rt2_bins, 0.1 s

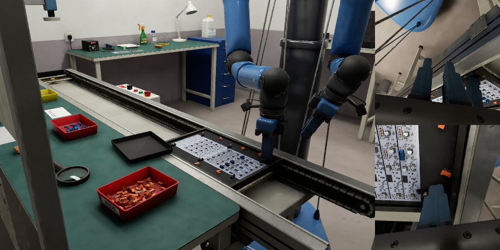R 373 107 798, 0 0 -100, -100 -6 0, 0. L 252 177 852, 2 -42 -91, 96 25 -9, 20. Base. Camera 1154 443 1215, -72 -59 -37, -64 77 0

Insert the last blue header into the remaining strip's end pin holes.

0 129 124 128 128 129 140 255 128 128 128 128 128 128 200 128 128 128
